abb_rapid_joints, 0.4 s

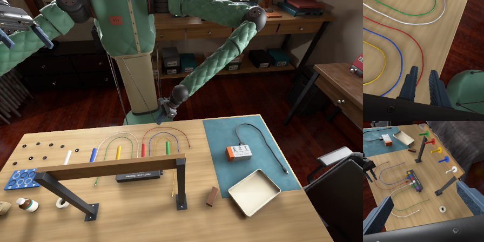R joints 47 58 -12 134 -100 85 -12, 632 -283 1298, 61 48 -63, 79 -46 41, 110. L joints 89 47 -124 118 -91 21 -23, 618 71 818, 5 -65 -76, -100 -7 0, 21. Torso joints 713. Camera 1277 29 1533, -65 17 -74, 26 96 -1
T_ROB_R: MoveAbsJ [47.3,57.8,-12.5,133.9,-99.5,85.3,-12.3], vmax, fine, tool0;
T_ROB_R: g_MoveTo 110.0;
T_ROB_L: MoveAbsJ [89.4,46.6,-123.8,117.9,-91.5,21.1,-23.1], vmax, fine, tool0;
T_ROB_L: g_MoveTo 20.9;
Set_torso [713.2];

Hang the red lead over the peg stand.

T_ROB_L: MoveAbsJ [88.7,45.9,-123.8,117.3,-92.5,20.6,-22.2], vmax, fine, tool0;
